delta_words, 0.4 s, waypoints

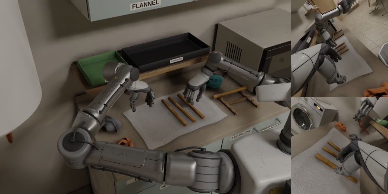R 242 933 1195, -4 100 -2, -86 -5 -50, 24, tips 15 31 135, 25 71 136, 7 71 136, -11 72 131. L -20 813 1003, 0 100 0, -85 0 -53, 60, tips 12 -13 134, 25 -89 135, 6 -89 135, -11 -89 131. Base. Camera 996, 0 61 80, 100 1 0

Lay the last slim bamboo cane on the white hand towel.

R right 60 down 3 away 34 tipnear 1 cw 27 tipleft 3 open 1t500500500i500500500m500500500r500500500 L right 0 open 1t500500500i500500500m500500500r500500500
